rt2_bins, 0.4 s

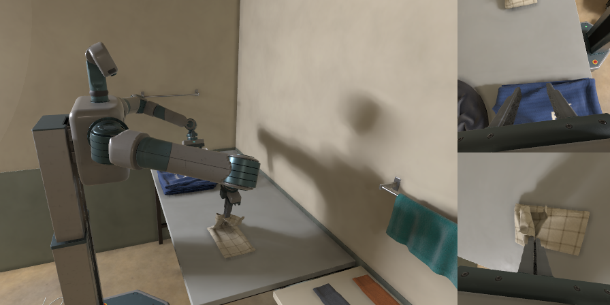R 535 -103 137, 0 27 -96, 1 -96 -27, 3. L 528 414 161, 0 -38 -93, -100 -1 0, 59. Base. Camera 100 -1212 900, 34 87 -36, 93 -36 2

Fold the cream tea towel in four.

0 129 102 110 142 128 128 255 128 128 128 128 128 128 137 128 128 128
